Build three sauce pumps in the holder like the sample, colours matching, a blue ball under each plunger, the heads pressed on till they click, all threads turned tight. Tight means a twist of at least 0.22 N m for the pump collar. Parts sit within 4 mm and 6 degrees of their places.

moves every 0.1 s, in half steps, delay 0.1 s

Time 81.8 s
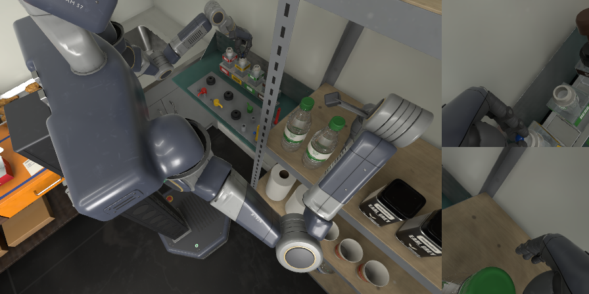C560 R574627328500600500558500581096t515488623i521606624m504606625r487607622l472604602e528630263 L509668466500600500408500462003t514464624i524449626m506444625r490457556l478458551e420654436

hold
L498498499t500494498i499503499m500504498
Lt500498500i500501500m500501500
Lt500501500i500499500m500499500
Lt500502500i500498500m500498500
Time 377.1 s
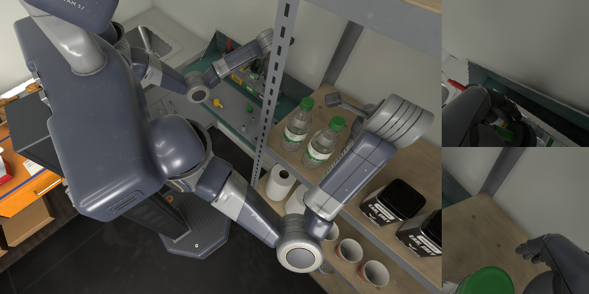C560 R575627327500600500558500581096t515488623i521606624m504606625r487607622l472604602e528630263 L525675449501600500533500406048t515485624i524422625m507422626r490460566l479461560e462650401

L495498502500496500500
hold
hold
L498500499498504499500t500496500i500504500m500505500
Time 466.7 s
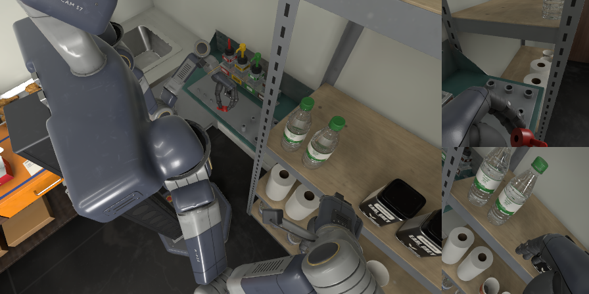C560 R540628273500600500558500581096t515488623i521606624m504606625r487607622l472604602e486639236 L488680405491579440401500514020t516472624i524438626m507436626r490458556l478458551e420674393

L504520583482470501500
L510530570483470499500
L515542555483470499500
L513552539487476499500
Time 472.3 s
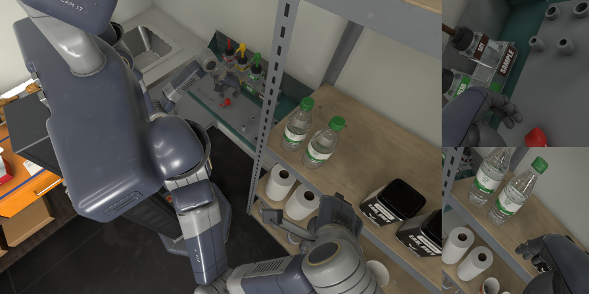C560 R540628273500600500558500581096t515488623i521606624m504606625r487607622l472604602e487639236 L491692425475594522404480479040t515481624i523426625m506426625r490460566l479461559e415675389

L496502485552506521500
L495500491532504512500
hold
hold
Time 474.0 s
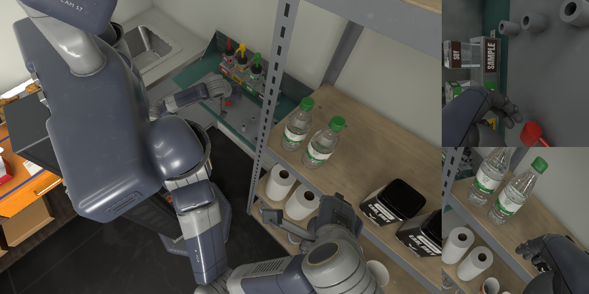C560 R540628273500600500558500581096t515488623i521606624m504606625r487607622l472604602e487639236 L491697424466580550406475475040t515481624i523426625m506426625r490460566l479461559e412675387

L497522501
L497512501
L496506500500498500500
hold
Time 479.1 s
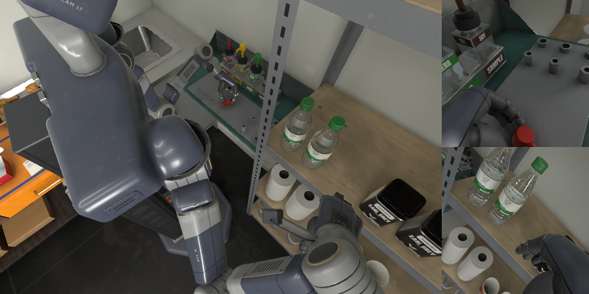C560 R540628273500600500558500581096t515488623i521606624m504606625r487607622l472604602e487639236 L490699425491589455401488496021t515472624i524435626m506438625r490457556l478458551e420674395

hold
hold
L498500499t501492498i499506498m500502499
L498498499t500497500i500502500m500501500
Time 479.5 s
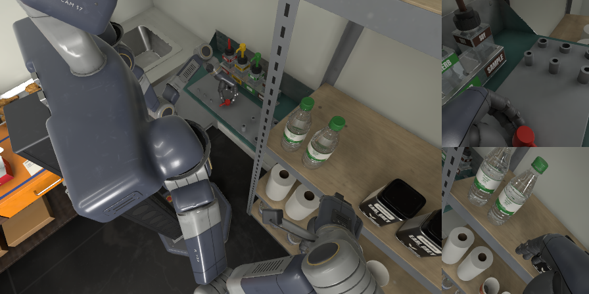C560 R540628273500600500558500581096t515488623i521606624m504606625r487607622l472604602e486639236 L490699425492589455401488496021t515472624i524435626m506438625r490457556l478458551e420674395

L497496501t500501500i500499500m500499500
L497496501t500502500i500498500m500498500
L497496501t500503500i500497500m500496500
L498494499t500504500i500496500m500495500
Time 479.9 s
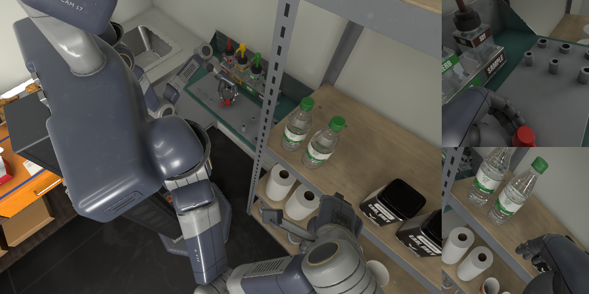C560 R540628273500600500558500581096t515488623i521606624m504606625r487607622l472604602e486639236 L490699425491589455401488496025t515475624i524433626m506436625r490457556l478458551e421674395

Lt500506500i500492500m500491500r500500503l500502504
L497496501i500494500m500492500r500501504l500501503
Lt500503500r500502507l501502506
Lr500501504l500500503
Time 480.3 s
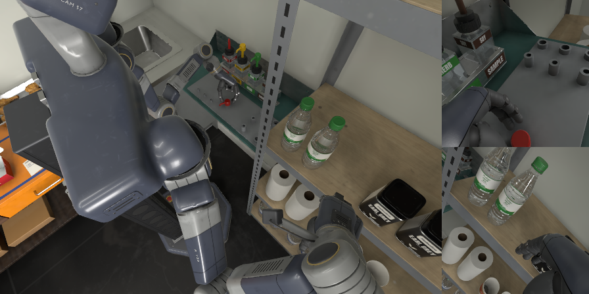C560 R540628273500600500558500581096t515488623i521606624m504606625r487607622l472604602e486639236 L490698425491589455401488496039t515480624i524426626m506427625r490459560l478460554e421674395

Lr500500504l500500503
Lr500500502l500500502
L498498499t500504500i499496500m500496500r500500502
L496488498503504499500t500507500i499493500m500493500r500500502
L496478498506512496500t500506500r500500502l501500501
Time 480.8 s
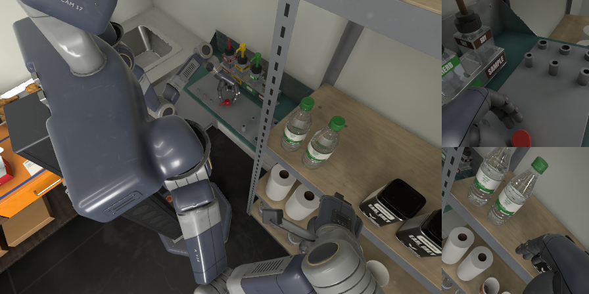C560 R540628273500600500558500581096t515488623i521606624m504606625r487607622l472604602e486639236 L490698425491589455401488496043t515482624i524424626m506424625r490459564l478460558e421674395

L498480499516530494500
L500486496524548491500r500501501
L500490496527556488500l500501501
L498492495526558486500
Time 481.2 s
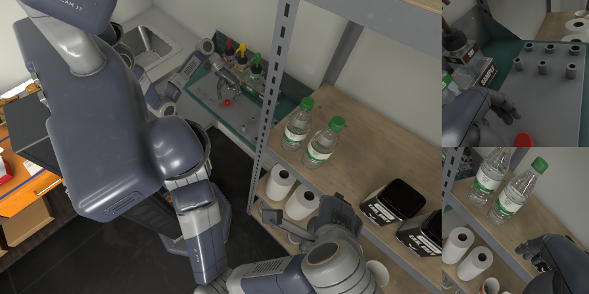C560 R540628273500600500558500581096t515488623i521606624m504606625r487607622l472604602e486639236 L490694425486595471403493522053t515487624i523419626m506419625r490459566l479460559e423673398

L495492496523558482500
L494492495521556479500
L492492494519554478500
L492494494516550479500
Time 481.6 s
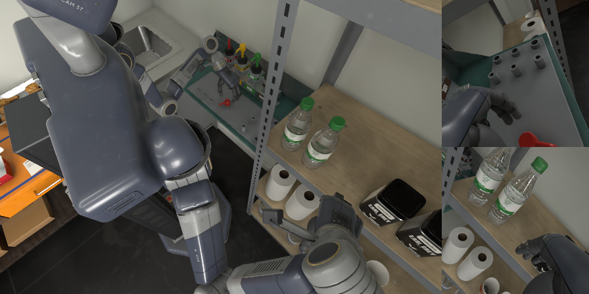C560 R540628273500600500558500581096t515488623i521606624m504606625r487607622l472604602e486639236 L490693425493600494420498560053t515487624i523419626m506419625r490460566l478461560e424672400

L495498498508530486500
hold
hold
L497498501500500500500
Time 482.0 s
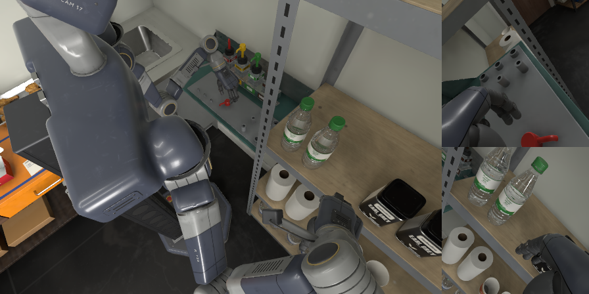C560 R540628273500600500558500581096t515488623i521606624m504606625r487607622l472604602e486639236 L490692424500600500432500574053t515487624i523419626m506419625r490460566l478461560e424672400

L497500501t500496500i500504500m500504500
L497508501t500495500i500505500m500505500
L498516499t500495500
L496524498t500496500i500506500m500505500
L496530500t500496500i500506500m500505500
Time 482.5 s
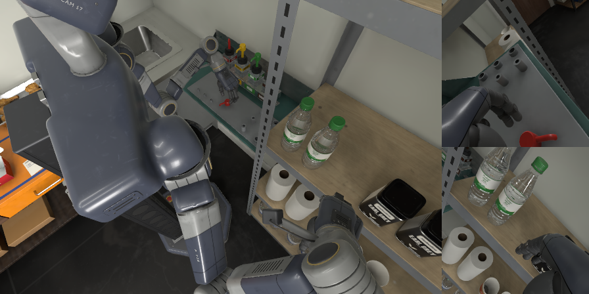C560 R540628273500600500558500581096t515488623i521606624m504606625r487607622l472604602e486639236 L490695424500600500433500574044t515483624i523424626m506424625r490460566l478461560e423673399

L497526501t500496500i500506500
L497518501t500496500i500506500m500505500
L497510501t500496500i500506500m500504500
L497504501t500496500i500506499m500504500
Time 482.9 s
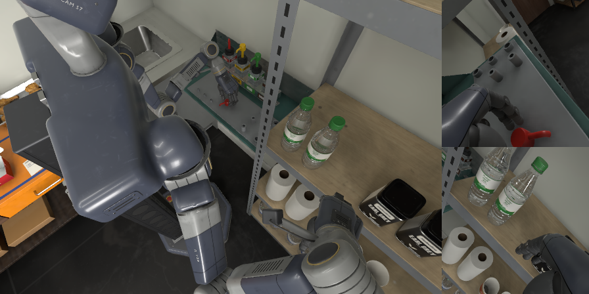C560 R540628273500600500558500581096t515488623i521606624m504606625r487607622l472604602e486639236 L490700424500600500433500574033t515478624i523431626m506430625r490460566l478461560e422673398

Lt500496500i500507499m500504500
Lt500496500i500506500m500504500
Lt500498500i500502500m500504500
Lt500501500i500498500m500505500
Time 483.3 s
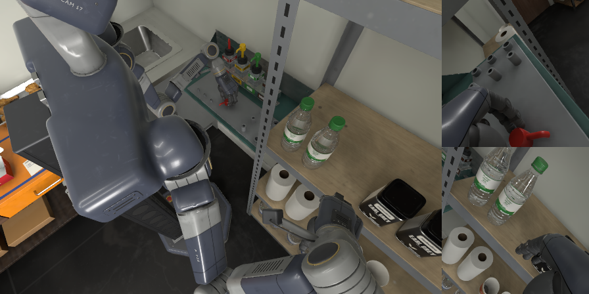C560 R540628273500600500558500581096t515488623i521606624m504606625r487607622l472604602e486639236 L490700424500600500433500574024t515475625i524437626m506435625r490460566l478461560e422673398

hold
Lt500498500i500501500m500499500
Lt501489498i500506499m500502499r500500499l501500499
Lt501484496i499508498m500504498r500500497l501500497
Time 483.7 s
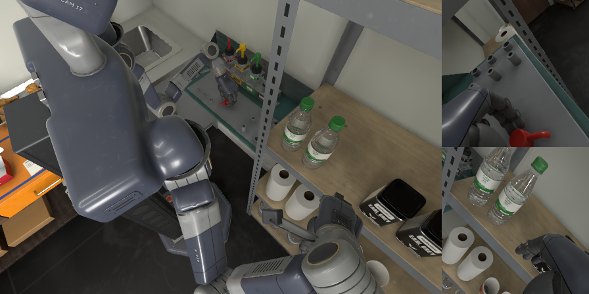C560 R540628273500600500558500581096t515488623i521606624m504606625r487607622l472604602e486639236 L490700424500600500432500574025t515476625i524436626m506436625r490460566l478461560e422673398

Lt501487497
Lt501486496i499508497m500507497r500500497
Lt501485496r500500497l501499497
hold
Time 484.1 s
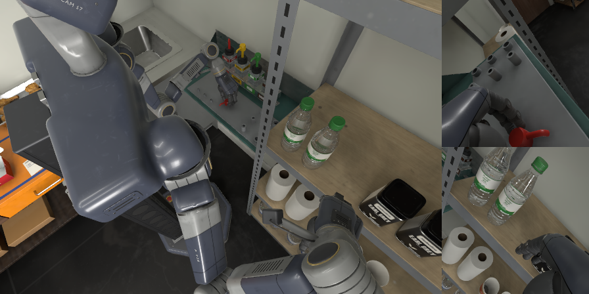C560 R540628273500600500558500581096t515488623i521606624m504606625r487607622l472604602e486639236 L490700424500600500432500574021t515473624i524438625m506437625r490460563l479461557e422673398

Li498508498m500507497r500500497
Lt501484496r500500497l500500498
Lm499508497l500500498
L497496501t501483495i499509497r500499497l500500498
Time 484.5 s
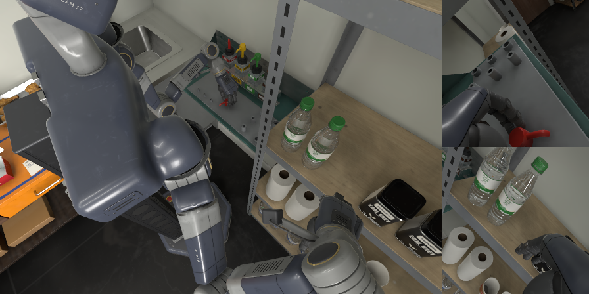C560 R540628273500600500558500581096t515488623i521606624m504606625r487607622l472604602e486639236 L490700424500600500432500574021t515473624i524438625m507437625r490460560l479460554e422673398

L497482501l500499498
L495466502t501482495i499510497
L486444511500496500500r500499499l500499499
L478426525500494500500t502481495m500508497l500499499
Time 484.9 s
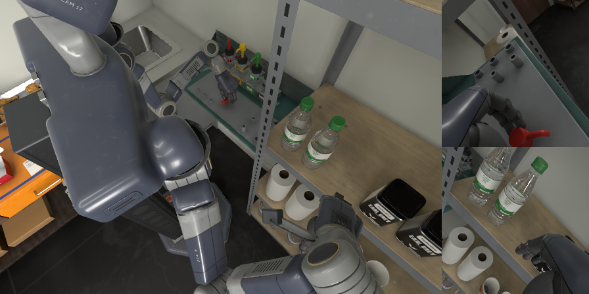C560 R540628273500600500558500581096t515488623i521606624m504606625r487607622l472604602e486639236 L489695425500600500432500574020t515473624i524438625m506437625r490459557l479459551e423672400

L469426534500492500500r500499499
L467432540500492500500t502479493i498511496m500509496r499499499e498486548
L471434550499490502500r499499499e476478577
L476434564499490502500t502480494r499498499e471468594
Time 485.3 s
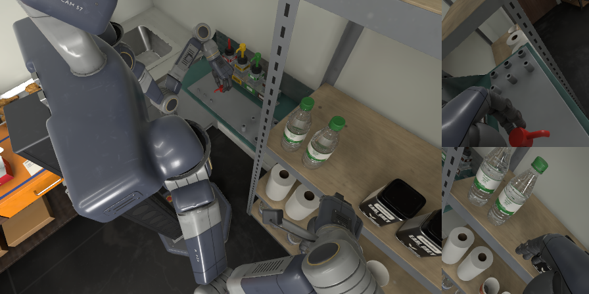C560 R540628273500600500558500581096t515488623i521606624m504606625r487607622l472604602e486639236 L483679432500600501428500569020t515472624i524438625m506437625r490458556l478459551e423669411

L486438575498490499500e477458595
L500442583498490499500e484448594
L514446585500488500500e487436593
L525450586500488500500e487428588
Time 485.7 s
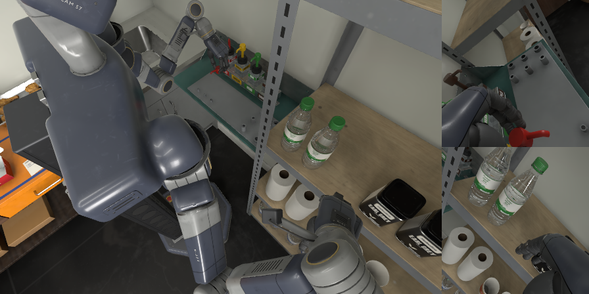C560 R540628273500600500558500581096t515488623i521606624m504606625r487607622l472604602e486639236 L482666449500600500423500563020t515472624i524438625m506437625r489457556l478458550e418658432

L529454586500490500500e490420581
L530458588501490498500e500420568
L529460586501488498500e518426552
L530462579501490498500
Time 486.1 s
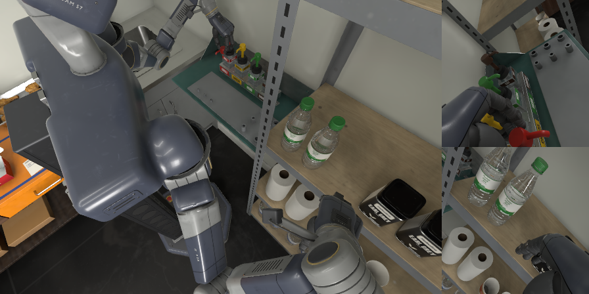C560 R540628273500600500558500581096t515488623i521606624m504606625r487607622l472604602e486639236 L489656469500600500417500556020t515473624i524438625m506437625r489457556l478458550e419641447

L526474564503494499500
L515494544
L506504525
hold
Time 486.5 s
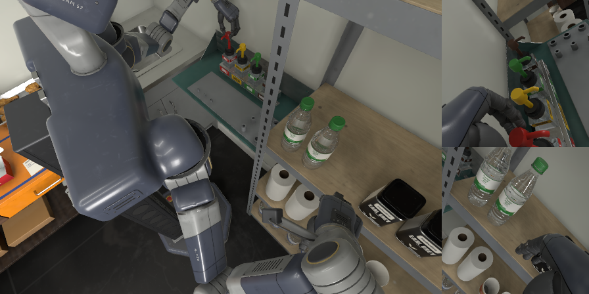C560 R540628273500600500558500581096t515488623i521606624m504606625r487607622l472604602e486639236 L494653482499600500415500553020t515473624i524438625m506437625r489457556l478458550e424632451

L497500501
hold
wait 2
L499500497
L500498496
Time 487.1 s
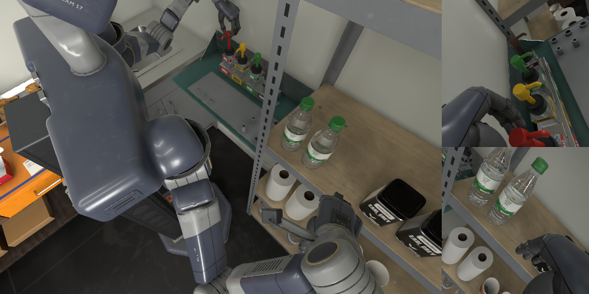C560 R540628273500600500558500581096t515488623i521606624m504606625r487607622l472604602e486639236 L494653482500600500415500553020t515473624i524438625m506437625r489457556l478458550e424632451

hold
hold
hold
L498502499500498500500
L498504499501498503500
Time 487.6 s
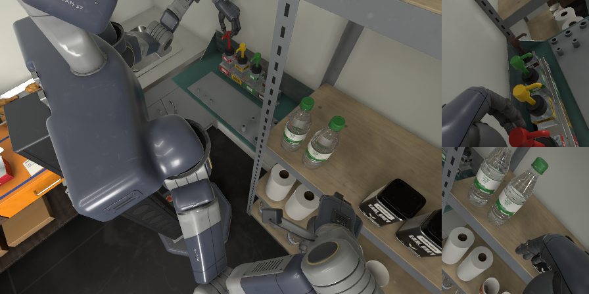C560 R540628273500600500558500581096t515488623i521606624m504606625r487607622l472604602e486639236 L494653482500600500415500553020t515473624i524438625m506437625r489457556l478458550e424632451

L498506499502498505500
L498506499502498505500
L498506499501498503500
L498508499
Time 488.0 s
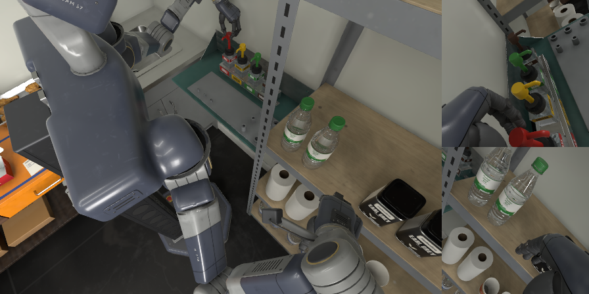C560 R540628273500600500558500581096t515488623i521606624m504606625r487607622l472604602e486639236 L494654482496600501414496552020t515473624i524438625m506437625r489457556l478458550e424632451

L498510499t503480494i497512496m500509497
L496510498
L496512498
L496516498
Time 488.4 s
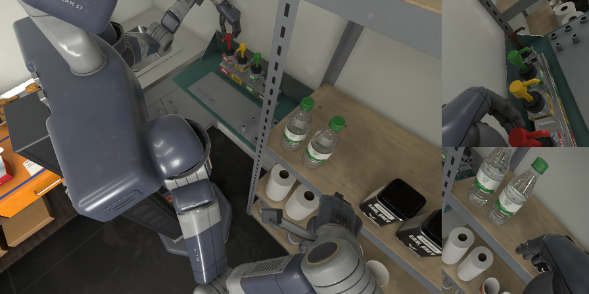C560 R539628273500600500558500581096t515488623i521606624m504606625r487607622l472604602e486639236 L494656482497600502414496551020t516473624i524438625m506438625r489457556l478458550e424633450

L498516499
L497514501
L497514501
hold
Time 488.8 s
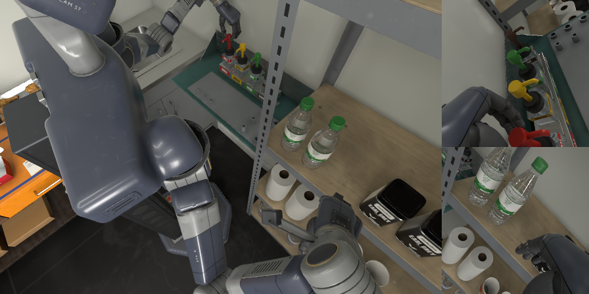C560 R539628272500600500558500581096t515488623i521606624m504606625r487607622l472604602e486639237 L494656482497600502414496551020t516473624i523438625m506438624r489457556l478458550e424633450

hold
L496512500496500500500t502474491i498514495m500510496
L495512502491500500500t502473491i498515495
L497512503489500500500t502472490
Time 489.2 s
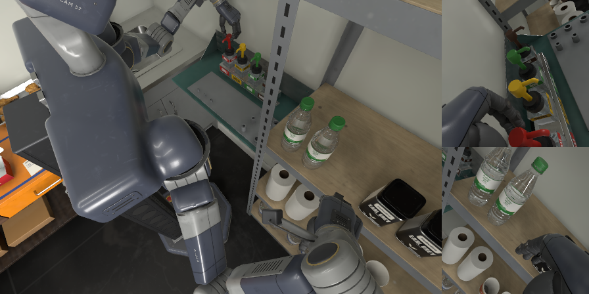C560 R540628273500600500558500581096t515488623i521606624m504606625r487607622l472604602e486639236 L494657482497600500414498551020t516473624i524438625m506438624r489457556l478458550e425633450

L497512503491500500500m500511496
L497514501
L496516500
hold
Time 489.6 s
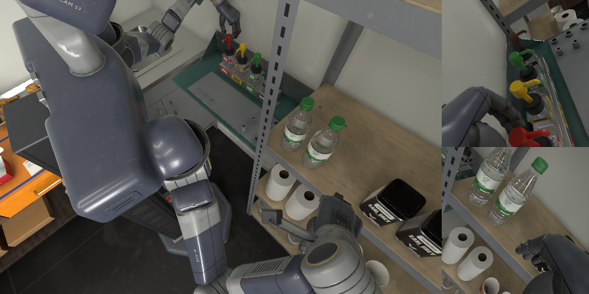C560 R539628273500600500558500581096t515488623i521606624m504606625r487607622l472604602e486639236 L495657482498600496414500551019t516472624i524438625m507438624r489457556l478458550e425632451

hold
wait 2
L496518498
L496520498
L496522500
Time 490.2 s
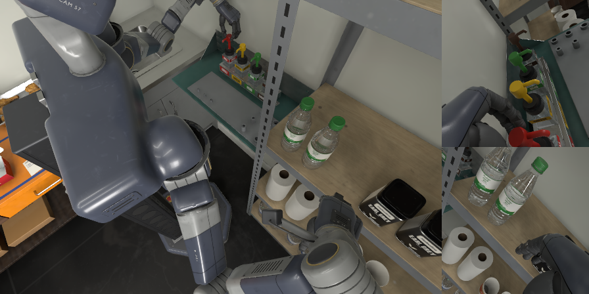C560 R539628272500600500558500581096t515488623i521606624m504606625r487607622l472604602e487639236 L495657482498600496414500551019t515473624i524438625m507438624r489457556l478458550e425632450

L496524500
Li497513495m499511495
L497524501
L497526501
hold
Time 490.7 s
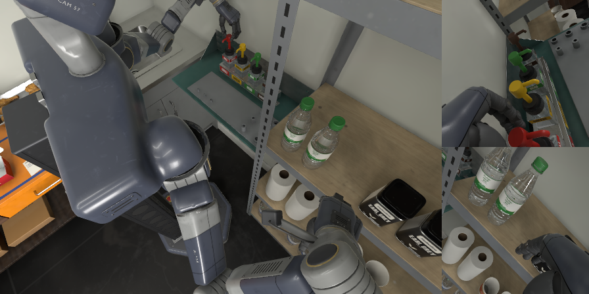C560 R539628272500600500558500581096t515488623i521606624m504606625r487607622l472604602e487639236 L495657482498600496414500552019t515473624i523439625m506438624r489457556l478458550e425632450

L496524500
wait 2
Lt504466486i498516494m499514494
L496526500t504465485i498517494
L496528500
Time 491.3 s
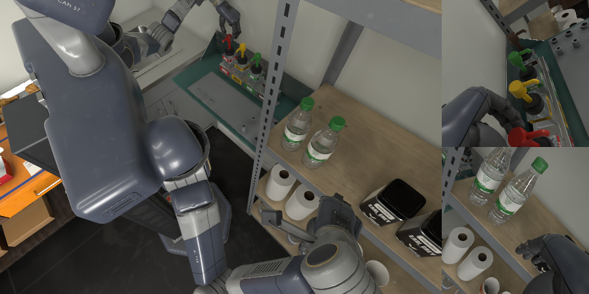C560 R539628272500600500558500581096t515488623i521606624m504606625r487607622l472604602e487639236 L495657482498600496414500552019t515472624i524439625m505438623r489457556l478458550e425632450

L497528501
L497522501m501514494
L496524500
hold
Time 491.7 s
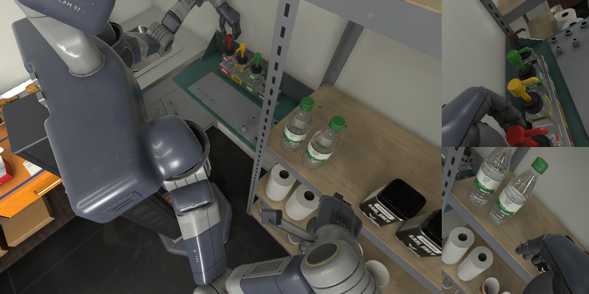C560 R539628272500600500558500581096t515488623i521606624m504606625r487607622l472604602e487639236 L494658482498600496414500551018t515471624i525439625m505438623r489457556l478458550e425633450

hold
L496518498t503468487i496516494m500514495
L496514498t503470488i496515494m500513495
L496510498t503472490i497514495m500512496
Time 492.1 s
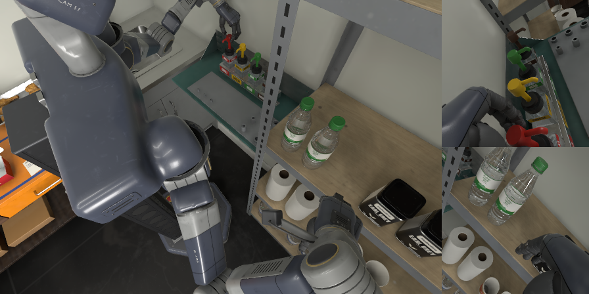C560 R539628272500600500558500581096t515488623i521606624m504606625r487607622l472604602e487639236 L494658482498600496414500551018t515471624i524438625m506438624r489457556l478458550e425633450

L498508499t503473490
Lt502474491i498513496m499511496
L496508498
Lt502475491
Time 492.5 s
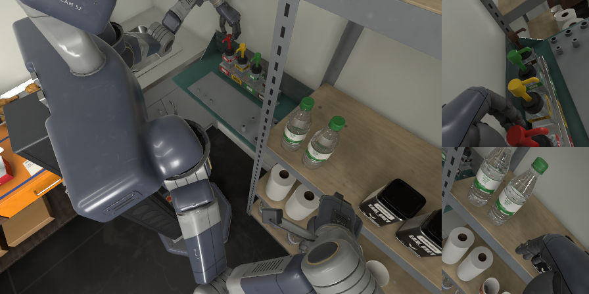C560 R540628273500600500558500581096t515488623i521606624m504606625r487607622l472604602e487639236 L494658482497600496414500551018t515472624i525438625m505438624r489457556l478458550e425633450

hold
Lt502477492i497511496m501509496
L496504498t502480494i497510497m501508497
L496500498t502482495i498509497m501507497
Lt502483495
Lt501484496i498508497m500506498
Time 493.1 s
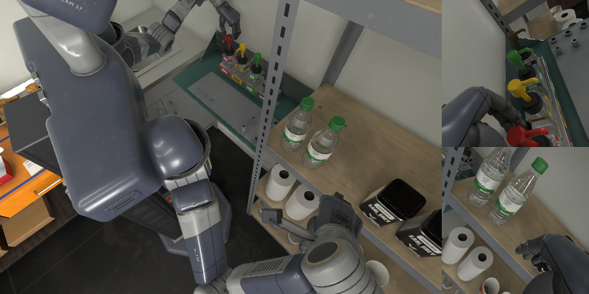C560 R540628273500600500558500581096t515488623i521606624m504606625r487607622l472604602e486639236 L494658482497600495414500551019t515472624i525438625m506438624r489457556l478458550e425633450

hold
Lt501485496i498507498m500505498
Lt501489497i499505499m500504499
Lt500496499i500502499m500501499
Lt500501500i500499500m500499500
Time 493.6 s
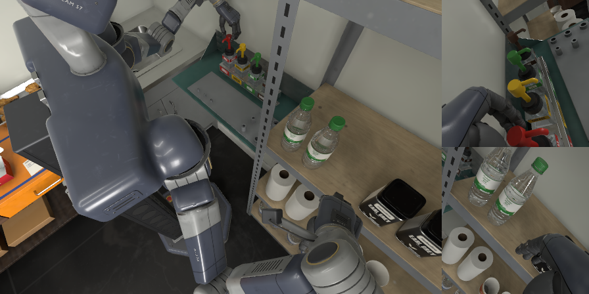C560 R540628273500600500558500581096t515488623i521606624m504606625r487607622l472604602e486639236 L494658482497600495414500551020t515473624i524438626m506438624r489457556l478458550e425633450

Lt500502500i500498500m500498500
Lt500503500i500497500m500497500
Lt500504500i500496500m500496500
Lt500507500i500491500m500492501r500502504l500501503
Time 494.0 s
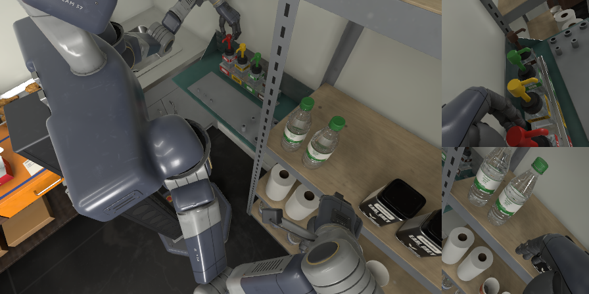C560 R540628273500600500558500581096t515488623i521606624m504606625r487607622l472604602e486639236 L494658482497600495414500551025t515476624i525435625m506435624r489457556l478458550e425633450

Lt500504500r500501503
Li499495500r500502507l501502506
Lm500498500r500501504l501501503
hold
